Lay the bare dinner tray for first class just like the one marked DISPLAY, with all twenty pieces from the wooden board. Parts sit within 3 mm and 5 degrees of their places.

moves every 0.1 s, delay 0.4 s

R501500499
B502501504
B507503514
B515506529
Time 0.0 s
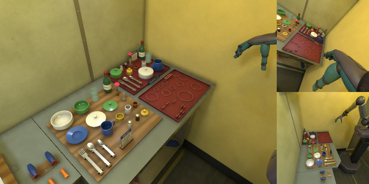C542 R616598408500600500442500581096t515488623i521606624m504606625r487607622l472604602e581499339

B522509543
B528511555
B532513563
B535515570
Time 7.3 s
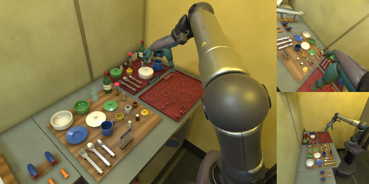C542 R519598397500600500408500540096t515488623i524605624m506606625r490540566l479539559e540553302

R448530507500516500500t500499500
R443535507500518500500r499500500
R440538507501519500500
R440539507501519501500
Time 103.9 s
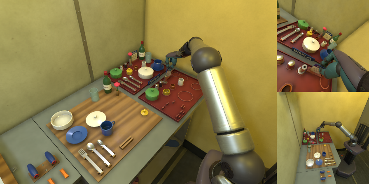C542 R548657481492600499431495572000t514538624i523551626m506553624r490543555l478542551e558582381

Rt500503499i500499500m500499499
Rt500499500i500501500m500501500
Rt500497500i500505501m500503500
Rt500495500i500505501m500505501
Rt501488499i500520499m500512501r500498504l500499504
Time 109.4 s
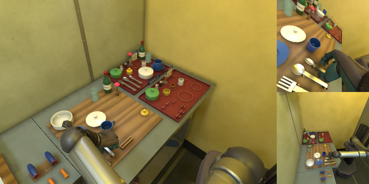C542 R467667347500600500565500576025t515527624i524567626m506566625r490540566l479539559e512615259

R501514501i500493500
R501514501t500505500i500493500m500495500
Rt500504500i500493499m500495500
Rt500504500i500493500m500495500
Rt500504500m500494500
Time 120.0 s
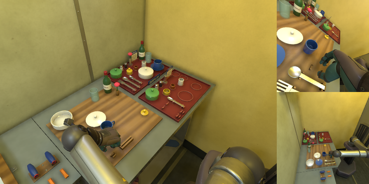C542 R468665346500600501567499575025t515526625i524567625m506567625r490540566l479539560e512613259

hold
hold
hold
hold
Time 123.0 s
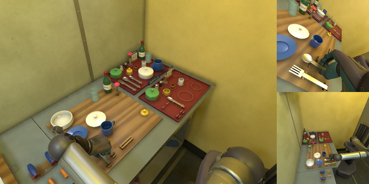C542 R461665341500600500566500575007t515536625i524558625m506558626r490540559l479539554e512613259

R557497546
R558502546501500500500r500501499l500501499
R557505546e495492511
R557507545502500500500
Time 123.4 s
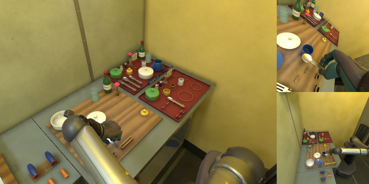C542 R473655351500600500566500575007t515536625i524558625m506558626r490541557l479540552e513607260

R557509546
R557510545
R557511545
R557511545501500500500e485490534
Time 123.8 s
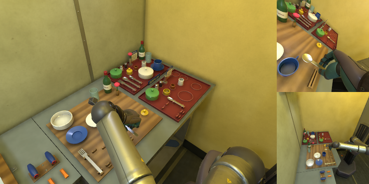C542 R491655365500600501566500575007t515536625i524558625m506558626r490542556l478541551e513603262

R556511545e485488539
R556512545502500500500
R556512545
R556513545
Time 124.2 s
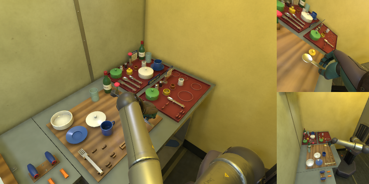C542 R508658380499600502566499575007t515536625i524558625m506558626r490542556l478542551e510599270

R555513544
R550513540
R543513534501500500500
R532512525
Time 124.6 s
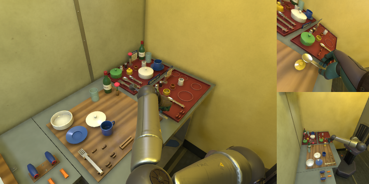C542 R528663396499600503566498575007t515536625i524558625m506558626r490542556l478542551e505593288

R522510517
R512507509501500500500
hold
hold
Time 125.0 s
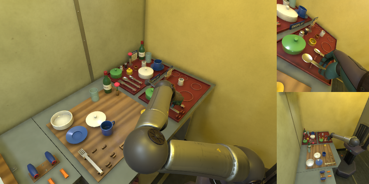C542 R542667408499600503566498575007t515536625i524558625m506558626r490542556l478542551e504588302

hold
hold
hold
R501500501498500500500
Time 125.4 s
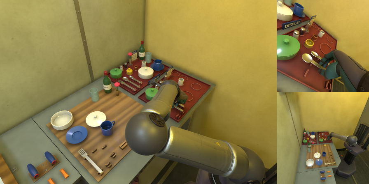C542 R547669412499600504566498575007t515536625i524558625m506558626r490542556l478542551e505586309

R501501501497500499500
hold
R501501501498500500500
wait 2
R501500500
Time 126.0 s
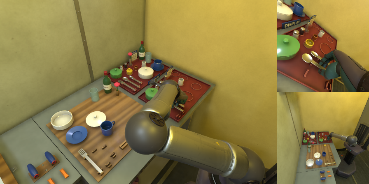C542 R547670412500600503566498575007t515536625i524558625m506558626r490542556l478542551e504586310

hold
hold
hold
hold
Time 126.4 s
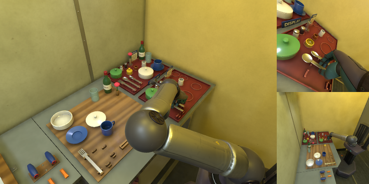C542 R547670412500600501566499575007t515536625i524558625m506558626r490542556l478542551e504586311

R501500499
hold
hold
R501500500t501514495m500491496r500501499
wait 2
R501500500500500499500
hold
R501502500
R501503501
R501505501
R501504500
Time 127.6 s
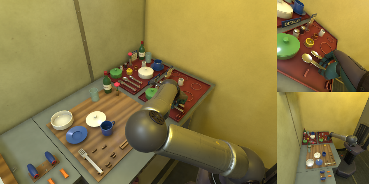C542 R547670412500600501566499575007t515536624i524558625m506558626r490543556l478542551e504586311

R501503500
hold
hold
hold
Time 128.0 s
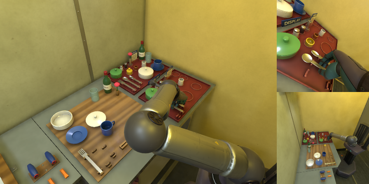C542 R547671412501600501566499575007t515536624i524558625m506558626r490543556l478542551e504587311

Rt501511496i499495498m500494497
Rt500504499i499498499m500498499
Rt500499500i500501500m500501500
Rt500497500i500503500m500503500
Rt500495500i500505500m500505500
Rt500491500i500509501m500509500r500498504l500499504
Rt500494500i500505501m500507500r500499503l500499503
R501500500m500507500r500498506l501498506
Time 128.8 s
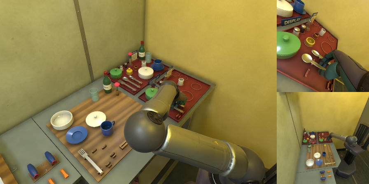C542 R547672412501600501566499575010t515534625i524559625m507559626r490543556l478542551e504587312

Rr500499504l500499503
Rl500500503
R501499500m499504501r500500502l500500502
R500494499r500500502
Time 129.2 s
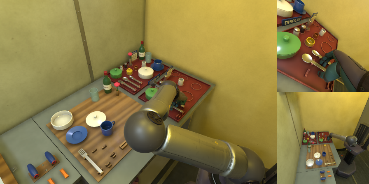C542 R547672412501600501566499575024t515527625i524567626m507565625r490541558l478541554e504587312

R497489496r500500502e499502490
R488484489m500501501r500500502l501500501
R477482480m501498500r500500502
R464483469m501497500
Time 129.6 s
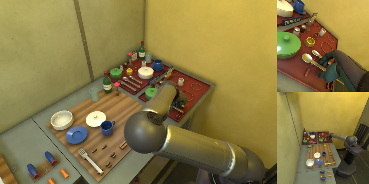C542 R547672412501600501566498575025t515526625i524566626m506567625r490540563l478540558e504588311

R455486461
R449489456
R447493454
R447495453499500500500e509522445
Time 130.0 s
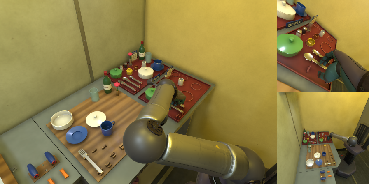C542 R543667408501600501566499575026t515526625i524566626m506569626r490540566l479539559e503588306

R447497453e511522450
R446498453e512522455
R446498453
R446499453
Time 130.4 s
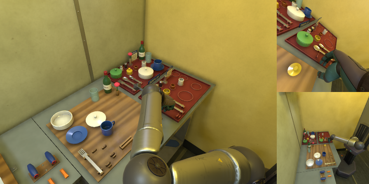C542 R526664394501600501566498575025t515526625i524566626m507567625r490540566l479539559e504594287

R446499454499500501500
R446500453
R446500453e510514479
R446501453e508515482
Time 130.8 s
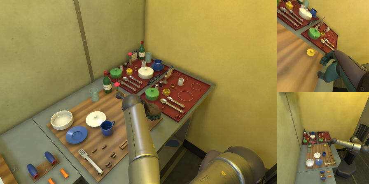C542 R509663379501600501566498575025t515526625i524566626m507567625r490540566l479539559e508601271

R446501453e505514487
R446501453e503512491
R446502453
R446503454
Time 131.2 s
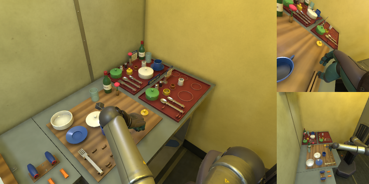C542 R489663362501600501566499575025t515526625i524566626m507567625r490540566l479539559e513607260

R447503455
R453504459
R460505464e493510505
R471507474499500501500
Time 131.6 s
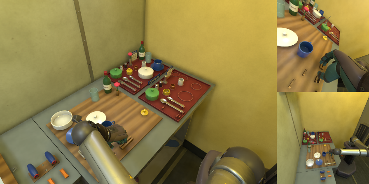C542 R474664349501600501566499575025t515526625i524566626m507567625r490540566l479539559e514610258

R480508483
R490506491
hold
hold
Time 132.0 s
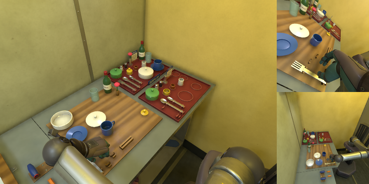C542 R458665336501600501566499575025t515526625i524566626m507567625r490540566l479539559e512612259

hold
hold
hold
hold
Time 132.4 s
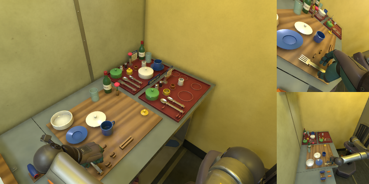C542 R454667332500600500566500575025t515526625i524566626m507567625r490540566l479539559e511614260

R501498501
hold
hold
R501499501
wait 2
R501507501t500506500i500494500m500495500
R501514501
R502514501t500505500i500493500m500494500
Rt500505500i500493500m500494500
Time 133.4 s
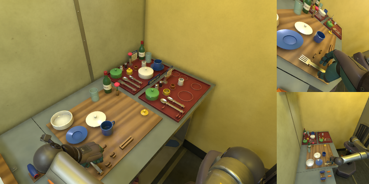C542 R454667333500600500566500575025t515526625i524566626m507567625r490540566l479539559e511614260

Rt500505500i500493500m500494500
Rt500503500m500494500
Ri499496499m500499499
Rt501508497i499494498m499497498r500500499
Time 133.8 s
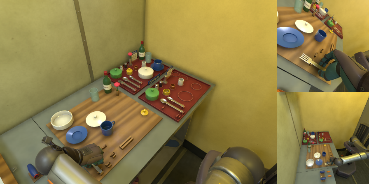C542 R454671333500600500566500575013t515532625i524559626m507561626r490540566l479539559e511616260

Rt501514495i498492497m499495497r500500497l500500497
R500500500t502517494i498491496m499493497
Rr500500497
R501499500r500500497l501501498
R501494501l501501498
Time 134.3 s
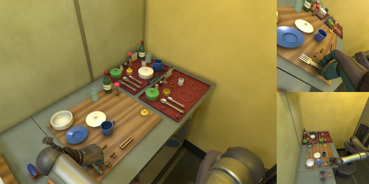C542 R454671333500600500566500575008t515533625i524556626m506557625r490540565l479539559e511616260

R502488501i498490497r500500497l501501498
R505476504t501515495l500500498
R511467508r500501497l500500498e505485499
R524464519e507484497
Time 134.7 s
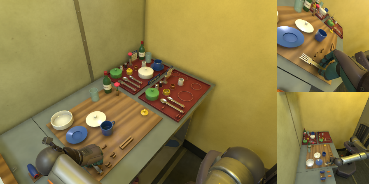C542 R454671333500600500566500575007t515534624i524556626m506557625r490540561l479540556e511616260

R536467529501500500500t502515495l500501498
R546475538r499501498
R552484542
R556492545
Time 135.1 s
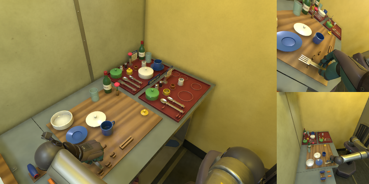C542 R456664334500600500566500575007t514534624i525556626m506557625r490541558l479541553e512613260

R557497545r500502499e503492500
R557501546501500500500
R557503545
R557505545
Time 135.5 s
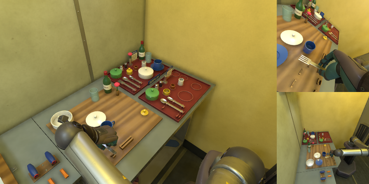C542 R470656346500600500566500575007t514534624i525555626m506557625r490542556l478541551e514607259

R557505545502500499500
R557507546
R556507546e488492522
R557508546e486491527
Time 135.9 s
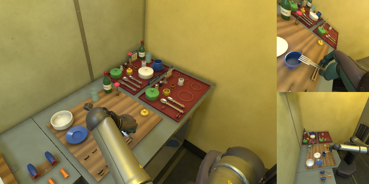C542 R487657360500600501566500575007t514534624i525555626m506557625r490543556l478542551e515604260

R556509545
R557510545501500500500
R556510545
R556511545
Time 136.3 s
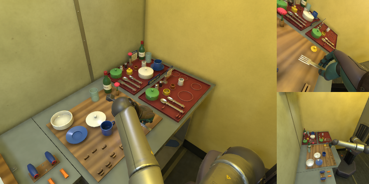C542 R505659375500600502566499575007t514534624i525555626m506557625r490543556l478542551e512600265

R555512543
R550513539502500500500
R542513533
R531514524
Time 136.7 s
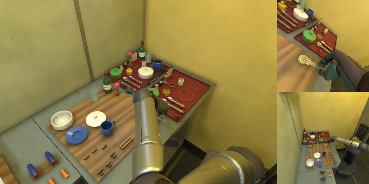C542 R523662389500600502566498575007t514534624i525555626m506557625r490543556l478542551e508595277

R520513516
R511509508
R505505504
Rt503515495i497490496
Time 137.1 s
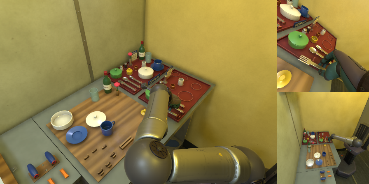C542 R538666402500600503566497575007t514534624i525555626m506557625r490543556l478542551e505589293

hold
hold
hold
hold
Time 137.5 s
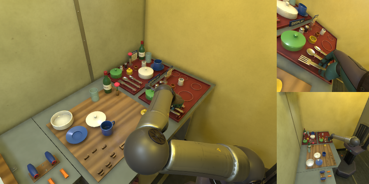C542 R541669405500600504565497576007t514534624i525555626m506557625r490543556l478542551e504588300

hold
R501500499
Re497506498
hold
R501500500
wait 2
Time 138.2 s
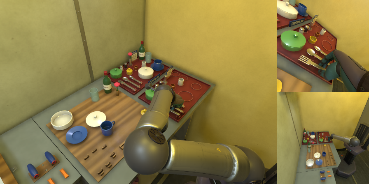C542 R541670405500600504566497575007t514534624i524555626m506557625r490543556l478542551e504588300

R502500502500504502500
R502500503500507503500
R502501503500507503500
hold
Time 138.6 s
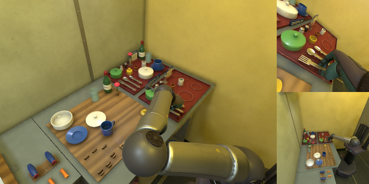C542 R541670405500600504566497575007t514534624i524555626m506557625r490543556l478542551e503590299

R502501501
hold
hold
R501500500
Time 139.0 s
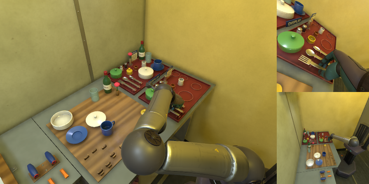C542 R541670405498600504570498571007t514534624i524555626m506557625r490543556l478542551e503591300

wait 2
R501500500
R501501500500500499500
R501502501
R502503501
R502504501
R502504500
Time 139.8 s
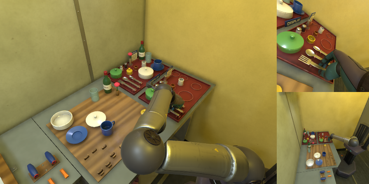C542 R541670405498600504571499571007t514534624i524555626m506557625r490543556l478542551e502591301

R501503500
hold
hold
hold
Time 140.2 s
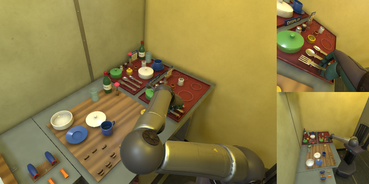C542 R542671406499600504571498571007t514534624i524555626m506557625r490543556l478542551e502592301

Rt501508498i499495498m500497498
Rt500501500i500500501m500499500
Rt500498500i500502500m500502500
Rt500496500i500504499m500504500
Rt500496500i500507500m500505500
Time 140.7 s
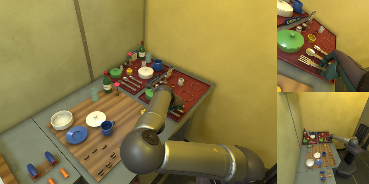C542 R542672405499600504571498571007t514534624i524555626m506557625r490543556l478542551e502592301

Ri500504500
Rt501500500m500504501
Rt500501500
R501499500m500504501
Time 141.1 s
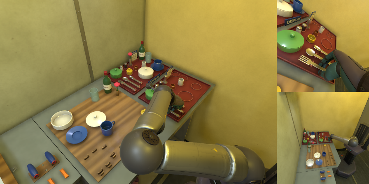C542 R542672405499600504571498571012t514531625i524557626m506559625r490543556l478542551e502592301

R501497500
R501493500m500504501
R501489500m500502500
R501487501t501500500i500503500m500499500r500498504l500499502
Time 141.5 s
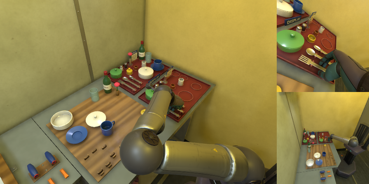C542 R542672405499600504571498571016t514530625i524561626m506561625r490543556l478542551e502592301

R501489501i500502500r500499503l500498505
R501492500t501501500r500498507l500499504
R501496500r500499504
Rr500500504l500500502
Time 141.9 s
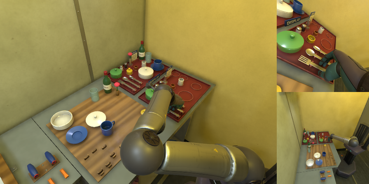C542 R542670405499600504571498571018t514530625i524561626m506565626r490543556l478542551e502592301

Rr500500502
Rr500500502
Rr500500502l501500502
Rr500500502
